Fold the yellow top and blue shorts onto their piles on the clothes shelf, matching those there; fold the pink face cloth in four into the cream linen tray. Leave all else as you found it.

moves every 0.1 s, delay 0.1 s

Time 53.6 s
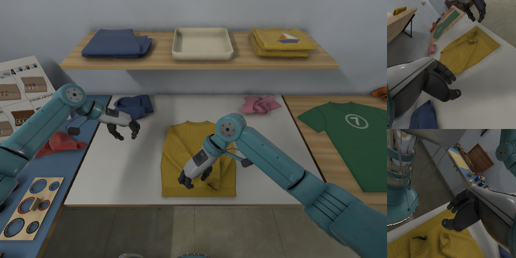C550 R502635310500600500409501458029t515525624i521568625m504569625e573599277 L439632352500600500404500474026t515473624i521433626m504432625e400582280 E500550

R482485493500515500500
R481486492500514500500
R481489492500513500500e496502499
R483492493500511500500e499499503
R487494495500509500500e499499502
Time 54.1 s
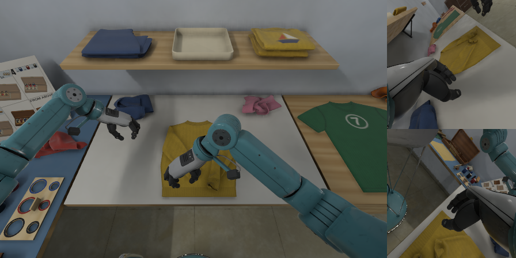C550 R493628306500600500402500481029t515525624i521568625m504569625e571601274 L439632352500600500404500474026t515473624i521433626m504432625e400582280 E500550

R491496496500506501500
R495498497500503501500
hold
hold
hold
B504499500
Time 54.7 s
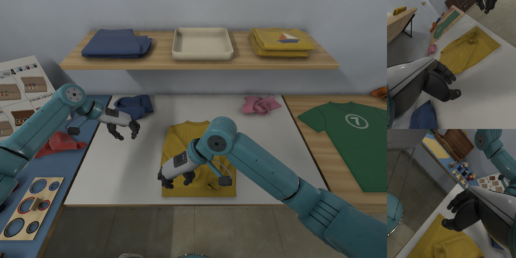C550 R489626305500600500400500490029t515525624i521568625m504569625e570601274 L439632352500600500404500474026t515473624i521433626m504432625e400582280 E500550

B516496501
B531492503
B540489503
B538490503
B525493502
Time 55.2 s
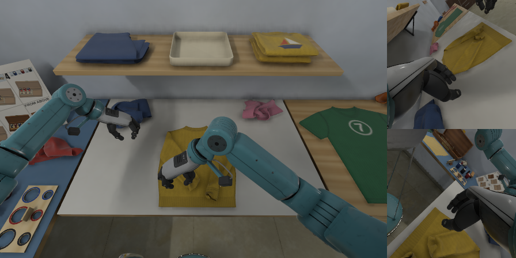C550 R489626305500600500400500490029t515525624i521568625m504569625e570601274 L439632352500600500404501474026t515473624i521433626m504432625e400582280 E500550

B509498501
hold
hold
hold
hold
